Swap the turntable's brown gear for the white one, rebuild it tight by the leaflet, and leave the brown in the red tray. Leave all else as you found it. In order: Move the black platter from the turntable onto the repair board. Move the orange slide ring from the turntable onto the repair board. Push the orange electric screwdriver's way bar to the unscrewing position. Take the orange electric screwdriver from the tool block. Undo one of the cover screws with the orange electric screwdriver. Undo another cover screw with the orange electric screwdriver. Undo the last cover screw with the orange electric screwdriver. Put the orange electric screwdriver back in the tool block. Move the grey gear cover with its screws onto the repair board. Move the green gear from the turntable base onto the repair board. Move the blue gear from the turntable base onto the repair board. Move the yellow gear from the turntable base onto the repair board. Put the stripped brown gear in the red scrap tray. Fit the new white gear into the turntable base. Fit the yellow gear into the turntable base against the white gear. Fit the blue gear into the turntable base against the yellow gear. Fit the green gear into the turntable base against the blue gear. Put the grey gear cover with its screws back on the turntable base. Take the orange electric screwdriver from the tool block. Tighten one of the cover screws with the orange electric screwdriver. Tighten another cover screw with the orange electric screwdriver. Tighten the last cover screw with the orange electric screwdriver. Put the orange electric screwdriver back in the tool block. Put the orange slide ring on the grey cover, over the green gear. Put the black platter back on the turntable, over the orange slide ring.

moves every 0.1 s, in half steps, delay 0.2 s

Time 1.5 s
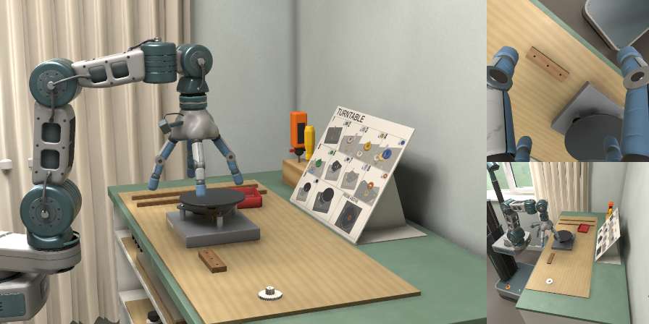C513 R473605659500600500483500599160t500407658i593500658m500593658r407500658e404549649

hold
R500496500
R500484500e500484500
R500468500e500466498
R500452500e500456502
R500444500e497454506
R500442502e498454504
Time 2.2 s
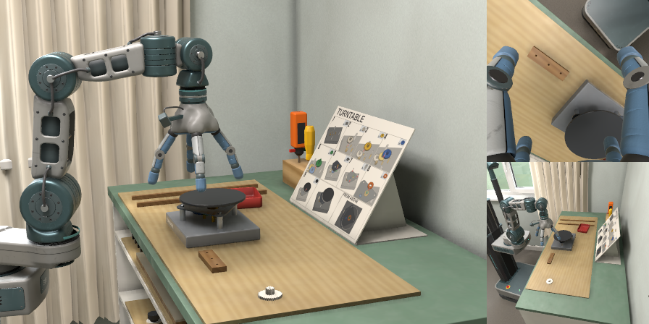C513 R473599659500600500483500599160t500407658i593500658m500593658r407500658e404543649

R500446500e500454502
R500452498e500456500
R500454500e502456500
R500452500e502456500
R500454500e502456498
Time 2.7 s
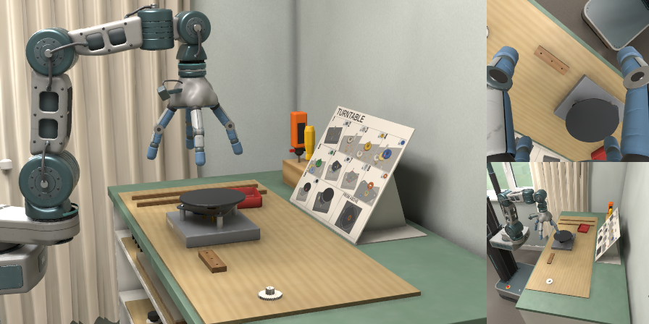C513 R473585659500600500483500599160t500407658i593500658m500593658r407500658e403530649

R500466500e507456495
R500480500e509472495
hold
hold
hold
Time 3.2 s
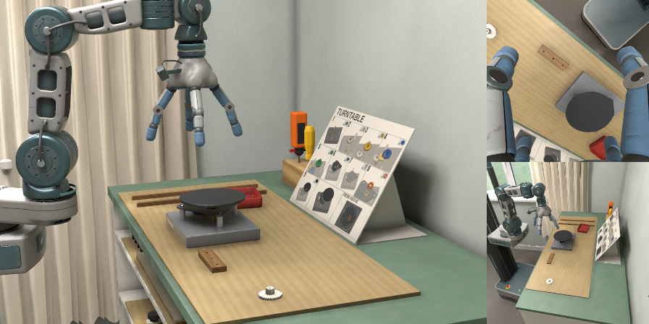C513 R474578659500600500483500599160t500407658i593500658m500593658r407500658e404522649

hold
hold
R491500489500508500500e487498511
R484500478500516500500e476498517
R483506476500518500500e470498501
R483512476500516500500e474498485
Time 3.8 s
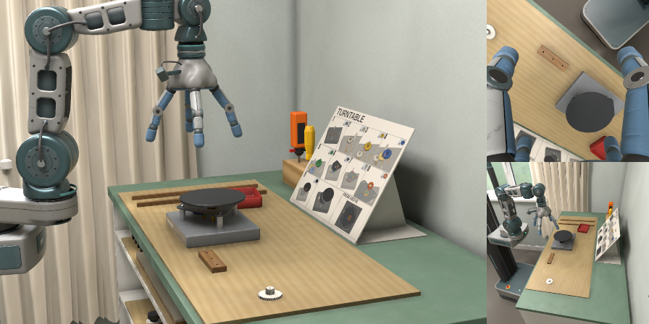C513 R473578657500600500487500599160t500407658i593500658m500593658r407500658e402522650

R483514476500514500500
R484514478500514500500
R479524473498520500500
R472536459498530500500
R465546450500534500500
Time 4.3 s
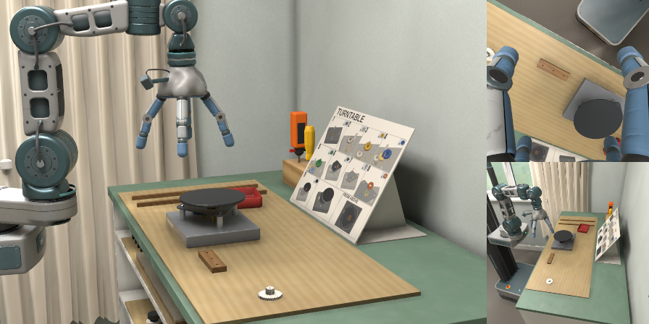C513 R468582651500600501502499600160t500407658i593500658m500593658r407500658e395522648

R467552452500536500500
R474552463500532500500
R481550476500526500500
R488536485500516500500
R495516493
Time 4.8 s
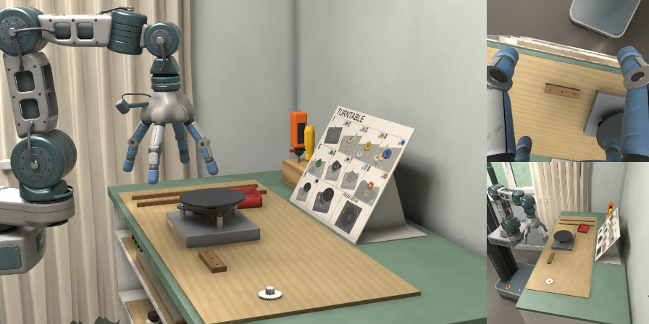C513 R460595640500600500531499595160t500407658i593500658m500593658r407500658e388522646

hold
hold
hold
hold
B496500503
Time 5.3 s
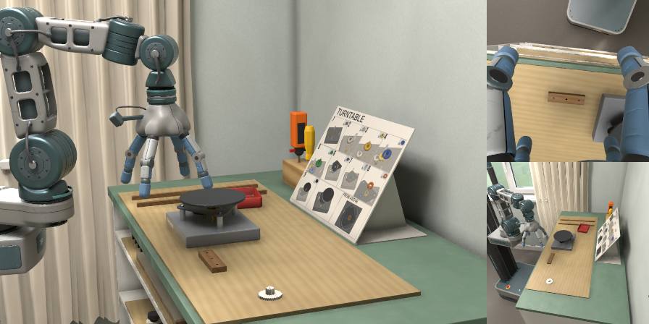C513 R459599639500600500536500593160t500407658i593500658m500593658r407500658e388522646

B487500512
B475499523
R496498502 B463499534
B453498542
B446498549
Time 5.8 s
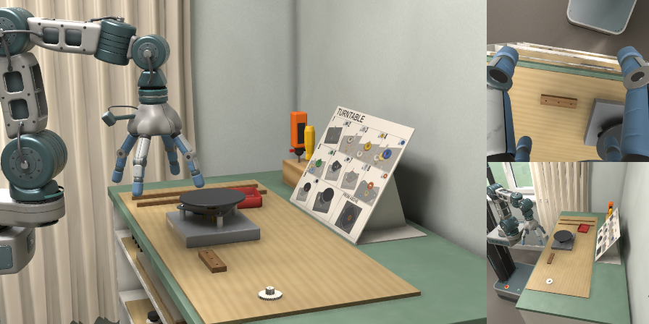C513 R452599644500600500531500595160t500407658i593500658m500593658r407500658e383522646

B441497553
R500500500 B439497555
B440497554
B443497550
B449498544
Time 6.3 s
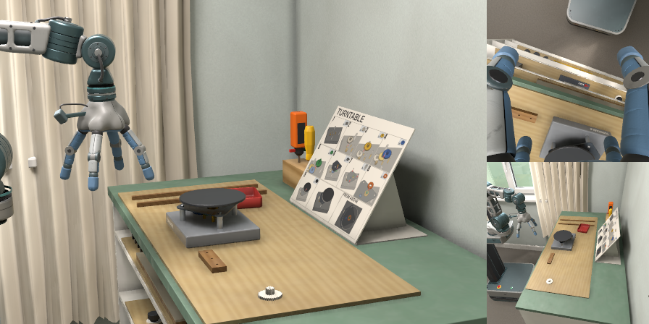C513 R419599659500600500509500600160t500407658i593500658m500593658r407500658e349522646

B458498536
B469499527
B481499516
R502500498 B494500506
B507500509
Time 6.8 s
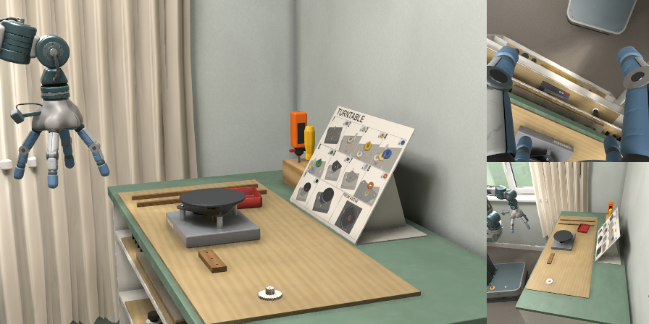C513 R399599663501600500497500600160t500407658i593500658m500593658r407500658e332522643

R504502500 B521500521
R504502504 B534501537
B545502550
B553503558
R500500504 B558503561
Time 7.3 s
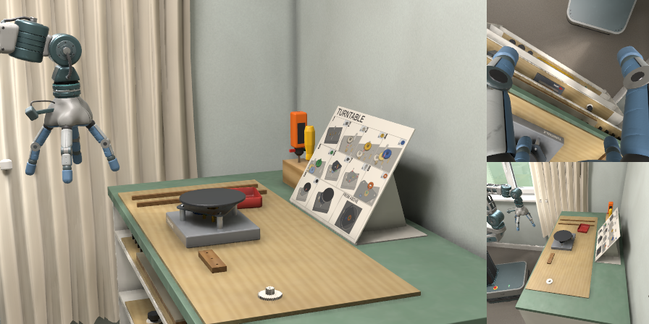C513 R405599678500600501489499599160t500407658i593500658m500593658r407500658e337522649

B559503561
B557503559
B552503554
B544502545
B533501532
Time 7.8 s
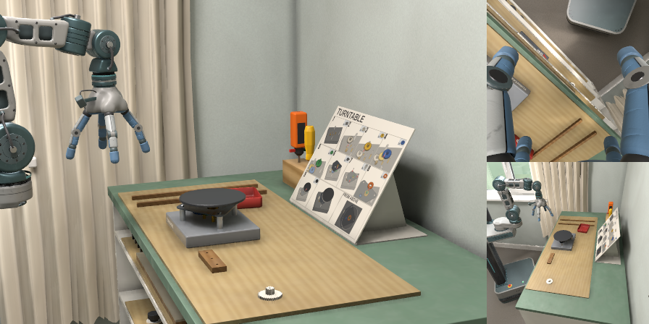C513 R417599730500600500464500593160t500407658i593500658m500593658r407500658e359522687

R498498496 B520501519
R499498494 B508500506
B505500491
R500500496 B510500477
R504502500 B518500465
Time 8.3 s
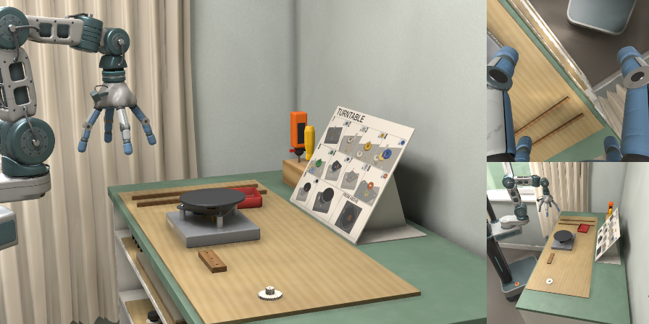C513 R419598743500600500459500591160t500407658i593500658m500593658r407500658e364522698

B524499454
B529499444
R502500498500502500500 B533498437
B536498432
B539498428
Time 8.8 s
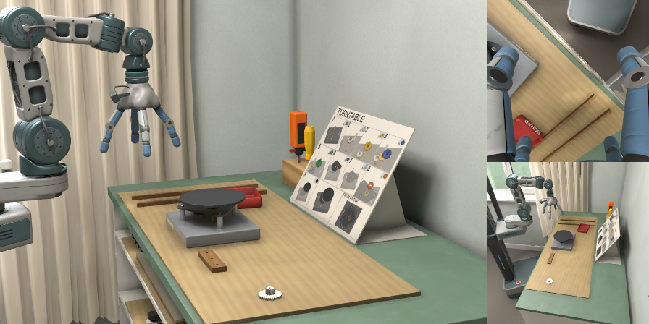C513 R440599735500600500477500597160t500407658i593500658m500593658r407500658e377522700

B540497427
B539497426
R500500498 B538498431
B535498437
B531498442
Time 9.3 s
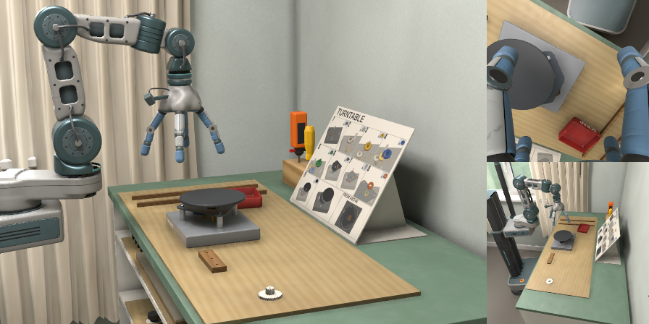C513 R467599716500600500505500600160t500407658i593500658m500593658r407500658e397522700

B526499451
B520499464
B514499475
R498500502 B507500488
R500500504
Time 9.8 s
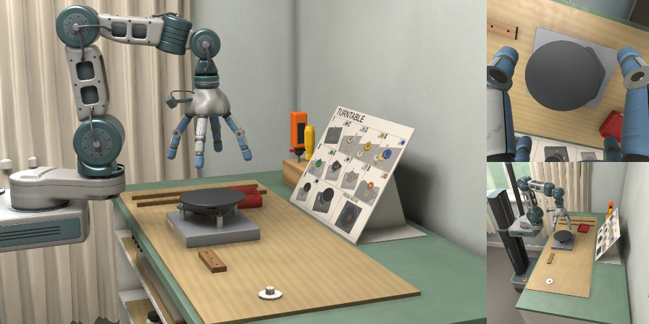C513 R480599701500600500522500597160t500407658i593500658m500593658r407500658e409522697

R498498504
hold
hold
hold
R500502500500502500500
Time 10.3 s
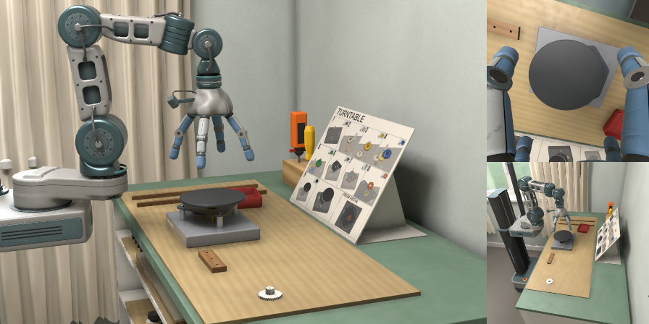C513 R481599701500600500523500597160t500407658i593500658m500593658r407500658e409522697

R500514498500514500500
R500528496500526500500
R501534494500534500500
R499532494500532500500
R500520496500520500500
